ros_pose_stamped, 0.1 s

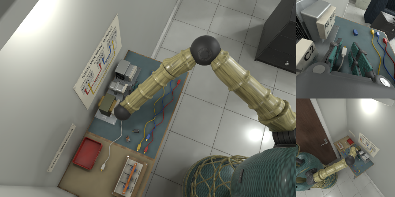R 794 -292 31, -3 -86 -51, -100 4 0, 29. Camera 594 211 1229, 10 -36 -93, -94 -35 3
pose: {position: {x: 0.7940, y: -0.2917, z: 0.0308}, orientation: {x: 0.602, y: -0.626, z: 0.344, w: 0.357}}
gripper: {position: 0.0286}

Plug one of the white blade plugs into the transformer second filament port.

pose: {position: {x: 0.7933, y: -0.2941, z: 0.0275}, orientation: {x: 0.602, y: -0.626, z: 0.343, w: 0.357}}
gripper: {position: 0.0186}
